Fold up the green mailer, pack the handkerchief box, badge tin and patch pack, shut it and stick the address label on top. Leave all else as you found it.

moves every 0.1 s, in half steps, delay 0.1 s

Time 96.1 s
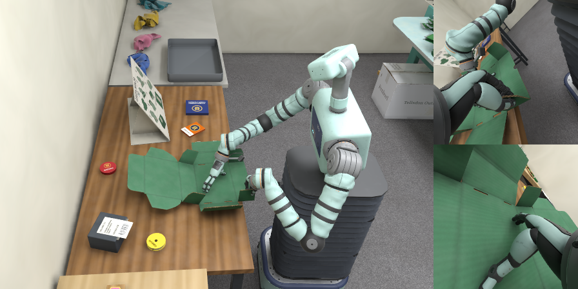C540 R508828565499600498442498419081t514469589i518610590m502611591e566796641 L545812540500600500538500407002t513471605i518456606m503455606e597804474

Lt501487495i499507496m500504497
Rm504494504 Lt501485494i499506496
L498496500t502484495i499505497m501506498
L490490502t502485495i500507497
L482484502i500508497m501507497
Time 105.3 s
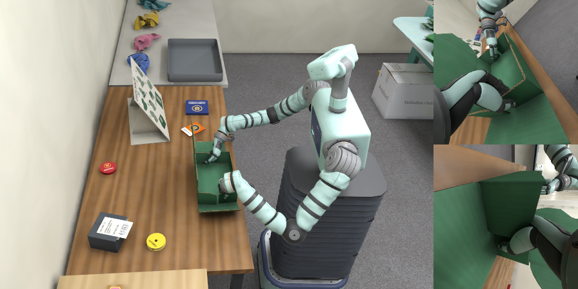C540 R497821595434575492509498400000t512534604i517545605m503546604e580799662 L517814536500600500538500407010t512474604i518453605m504449605e581800481

Lt500504500m499494500
Li500496501
hold
Lm500499500
L502468500t500506500i500494500m500494500
L502428498t500512500i500488500m500488500
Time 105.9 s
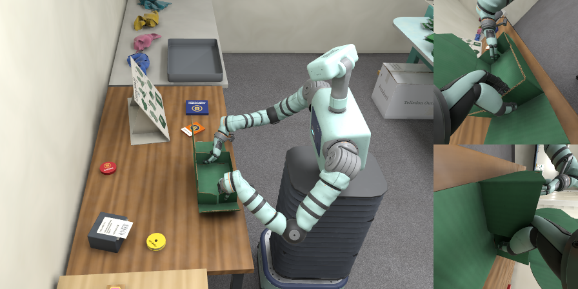C540 R497821595434575492509498400000t512534604i517545605m503546604e580799662 L517813536500600500538500408022t512478604i518443606m504443605e580798480

L500414482504504501500t500516500i500484500m500486500
L500416461513510503500t500513500i500487500m500487500e485466466
L498426441518512506500e500474463
L497436429520514506500e508476459
L499448418520514506500e514478460
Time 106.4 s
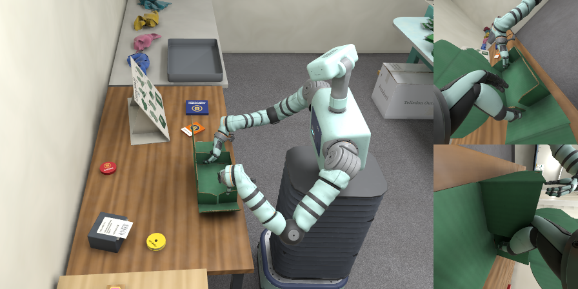C540 R497821595434575492509498400000t512534604i517545605m503546604e580799662 L516792526496599510531510406055t512495605i518426606m504426606e577789469

L500462412517512504500e520482461
L503480409513510503500e525484464
L507496407509506502500e527486466
Rt505511496 L509504406506504501500e528488469
L509510408504504501500
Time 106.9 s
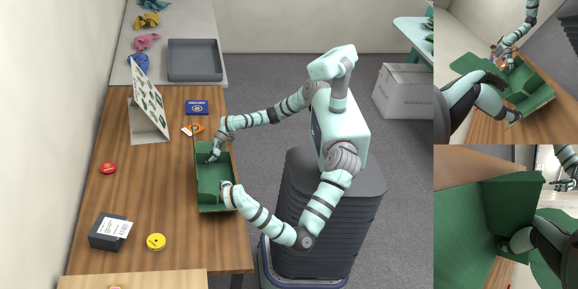C540 R497821595434575492509498400000t512534604i517545605m503546604e580800662 L517786499494597524521525406057t512495605i518426606m504426606e584785459

R502504502 L507510437
L503504477
hold
hold
hold
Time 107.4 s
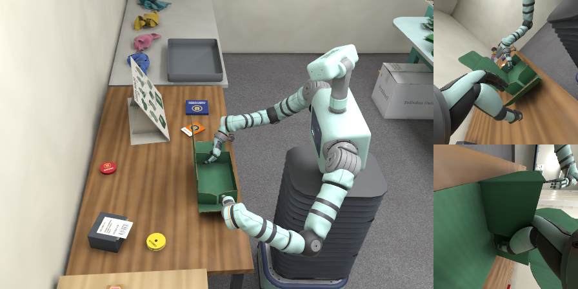C540 R497821595434575492509498400000t512534604i517545605m503546604e580799662 L518788491494597525520526406057t512495605i518426606m504426606e587784457

hold
L498534502500502500500
L495568503500504500500
L495580507500504500500e502542536
L497572515
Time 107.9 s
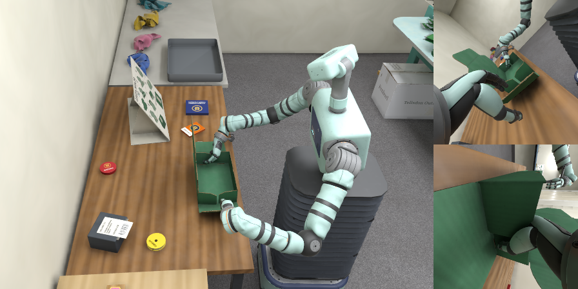C540 R497821595434575492509498400000t512534604i517545605m503546604e580799662 L517798491495597526518526405057t512495605i518426606m504426606e588790461

L497528535
L496480556
L494452575
L491444584e464494522
L494456575e465498526
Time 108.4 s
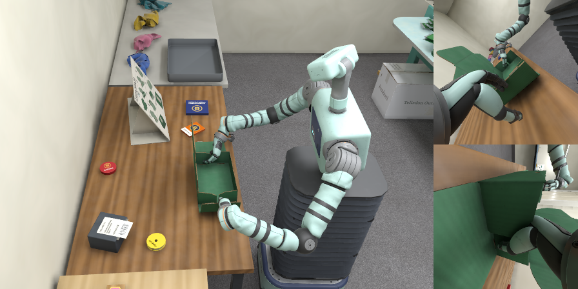C540 R497821595434575492509498400000t512534604i517545605m503546604e580799662 L515798505495597525518526405057t512495605i518426606m504426605e583792467

L495472562e472502524
L496480556
L496484556
L494492559
L495502562
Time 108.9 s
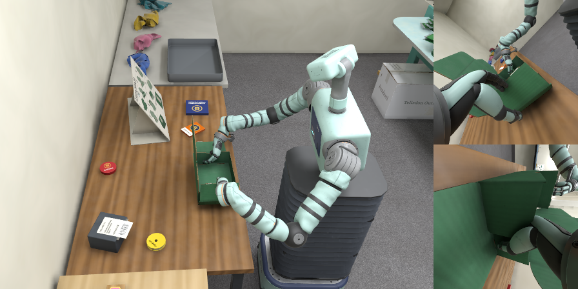C540 R497821595434575492509498400000t513534604i517545605m503546604e580800662 L513792523495597525518526405057t512495605i518426606m504426606e576792473

L495506562e483514545
L495508560
L496518548i500499499
L499530533
L499536525
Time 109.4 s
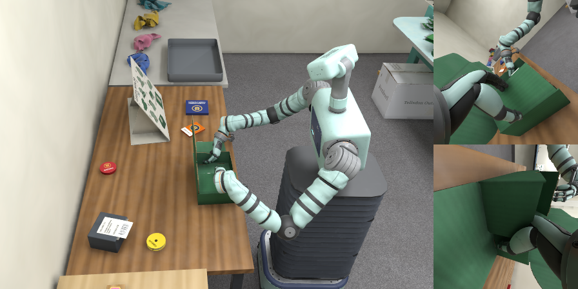C540 R497821595434575492509498400000t513534604i517545605m503546604e580799662 L511796537495597525518526405057t512495604i518426605m504426606e574796483

L498538521
L499538515
L502536508t500498500i500502501m500502500e513518522
L502534502t501495500i500505501e512516520
L502530500498500500500t501488500i500509501m500504500
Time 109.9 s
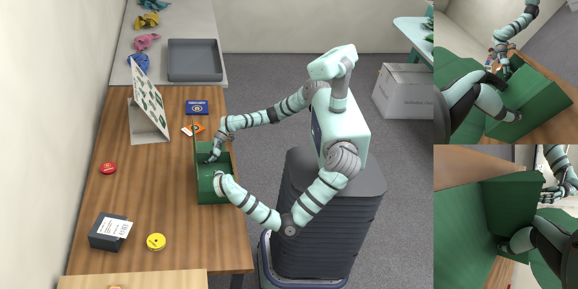C540 R497821595434575492509498400000t513534604i517545605m503546604e580799662 L511807541495597526518526405056t512495604i518426605m503426605e578801488

L502524498491500498500t502477497i500515498m500508499
L500520498483500496500t502471495i500519497m500510499
L500518500481500496500t502478497i500513498m500506499
L500518502481500498500t502479495i499516497m500509499
L500518502483500497500t501486497i499512498m500507499
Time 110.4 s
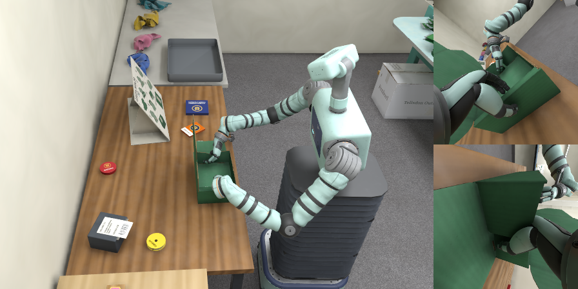C540 R497821595434574492509498400000t513534604i517545605m503545604e581799662 L511813539497599512518513403028t513479603i518441604m503436604e576800488

L500516502487500497500t501491499i500507499m500505500
L500514502487500499500t500498500i501500500m500500501
L500514500485500497500t500500501i500497501m500498501
L498520498478500494500t500500499i500499500m500499500
L494524499472500496500t500504501i500496501m500502500
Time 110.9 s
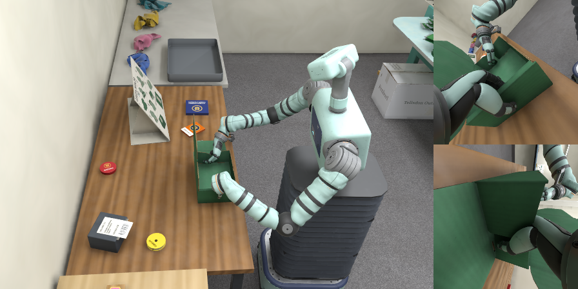C540 R497821596434574492509498400000t513534604i517545605m503545604e581799662 L511817539500600500519500402024t513478603i518443604m503439605e573798488

L495514497479500498500m500504501
R502502500 L501504494i500497501
L503498493t501495500i500502500m500499500
Rt502511496 L501498494t501484496i500509498m500503498
L501498494t503475491i499516495m500506497
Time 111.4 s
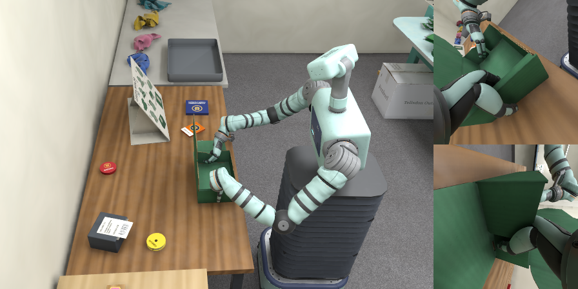C540 R497821596434574492509498400000t513534604i517545605m503545604e581799662 L510820538502599488518488402022t513476604i518442605m503440605e572796488

L503498493502500500500t502477491i499515495m500508497e503506503
L503496495511500502500t502482493i500514496m500507498
L503496497521500504500i500511497m500505499
L503496495526500505500i500512496m500505499
L503496493526500505500t502485493i499514495m500507498
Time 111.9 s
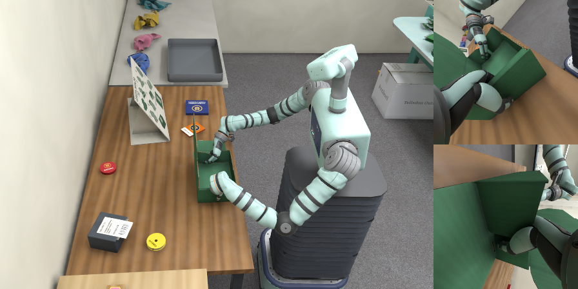C540 R497821596434574492509498400000t513534604i517545605m503545604e581800662 L510820536500600499518499402005t514465601i518448604m503446603e576800488

L501496494526500505500t502485493
L501496494524500505500i499515494m501508497
L501496496513498503500t502484493i500516494m501508497
hold
hold
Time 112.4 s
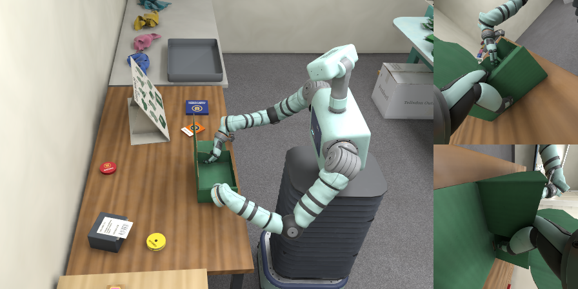C540 R497821596434574492509498400000t513534604i517545605m503545604e581800662 L510820536496599516519517403003t514464601i518449605m504447604e580802488

hold
R502498500
hold
hold
R502498500 Lt501485493m500509496
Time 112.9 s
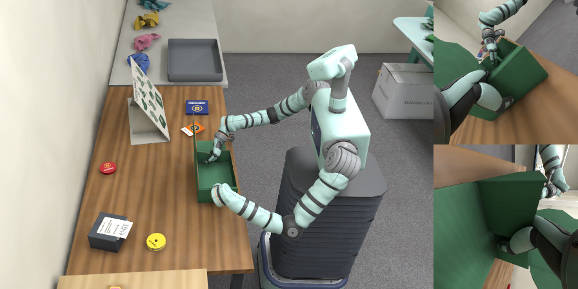C540 R497821596434574492509498400000t513534604i517545605m503545604e581800662 L510820536496599516519517403003t514464601i519449605m504447604e580802488

R502496500
hold
hold
hold
Rt502510496 L502500500
Rt501505499i500496499m500499500 L502508500498502500500t501489496i498512495m500508497
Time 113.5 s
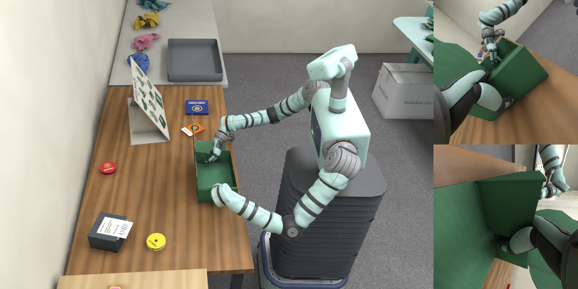C540 R497821596434574492509498400000t513534604i517545605m503545604e581800662 L510820536496599516519517403003t514464601i519449605m504447604e580803488

R504494501500500498500t500499500i500501500m500501500 L502518502496502499500t501491497i498510496m500507497
R515472503499504486500 L502524502493500497500t501493498m500506497
R524448505498506474500t500499500i500502500m500502500 L502530502493500497500t501494498i499508497m500505498
R522438508495508468500t500498500i500502500m500502500 L502526500t501492497i500507498m500503500
R517440511495510466500t500497500i500503500m500503500 Lt501492497i500506498m500502500
